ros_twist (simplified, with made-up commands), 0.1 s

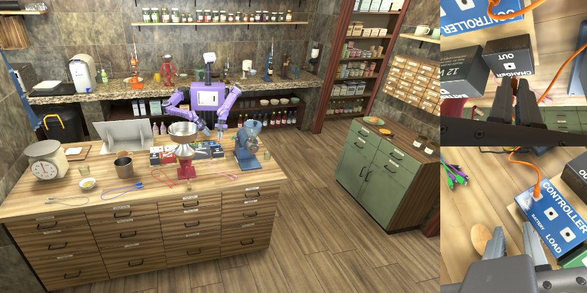R 591 30 109, 12 67 -73, 98 -19 -1, 27. L 738 121 136, 48 -10 -87, 20 98 0, 11. Base. Camera 2428 117 1128, -85 0 -53, 0 100 1

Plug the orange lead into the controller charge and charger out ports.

right_twist: {linear: {x: 0.000, y: 0.000, z: 0.000}, angular: {x: 0.00, y: 0.00, z: 0.00}}
right_gripper: {position: 0.027}
left_twist: {linear: {x: 0.048, y: -0.028, z: -0.079}, angular: {x: 0.00, y: 0.00, z: 0.00}}
left_gripper: {position: 0.000}
cmd_vel: {linear: {x: 0.000, y: 0.000}, angular: {z: 0.00}}
